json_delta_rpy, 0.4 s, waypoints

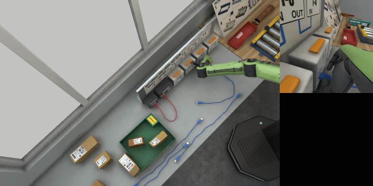R 291 -673 40, 11 -44 -89, -93 -37 6, 13, tips 17 27 106, 17 66 108, 7 43 74, -10 40 66. Base. Camera 747 -12 1621, 1 -36 -93, -92 35 -15

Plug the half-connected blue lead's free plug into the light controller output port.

{"arm": {"position": {"x": -17.3, "y": 34.8, "z": 38.8}, "rotation": {"roll": -5.6, "pitch": 2.1, "yaw": 3.9}, "grip": 0.14, "thumb": {"thumb_x": 0.0, "thumb_y": 0.1, "thumb_z": 0.0}, "index": {"index_x": -0.2, "index_y": 0.3, "index_z": 0.0}, "middle": {"middle_x": 0.0, "middle_y": 0.4, "middle_z": -0.5}, "ring": {"ring_x": 0.0, "ring_y": 0.0, "ring_z": 0.1}}}
